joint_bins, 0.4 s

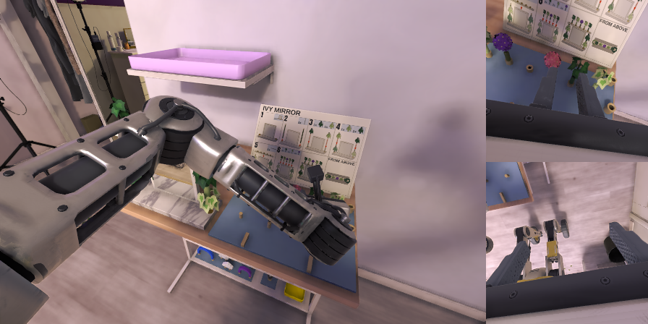R joints 140 56 -109 96 -61 110 -140, 387 -300 414, 0 0 -100, 0 -100 0, 110. L joints 91 6 -117 101 25 -90 -60, 527 5 156, 89 13 -44, 14 -99 0, 28. Torso joints 347. Base. Head 21 35. Camera 122 32 517, 77 29 -57, 36 -93 0

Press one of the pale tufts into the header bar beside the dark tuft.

128 128 128 128 128 128 128 255 92 86 119 52 116 155 126 64 128 128 128 128 128 128
